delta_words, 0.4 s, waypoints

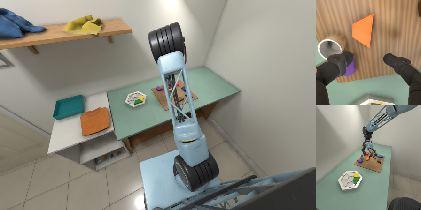R 94 639 815, 0 100 -5, 20 -5 -98, 53, tips 0 -39 176, 30 124 157, 0 37 178, -30 124 157. Camera 741, 0 75 66, 100 0 0

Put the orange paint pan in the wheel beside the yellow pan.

R right 36 down 30 away 20 cw 3t500500500i500499501m500500500r500499501
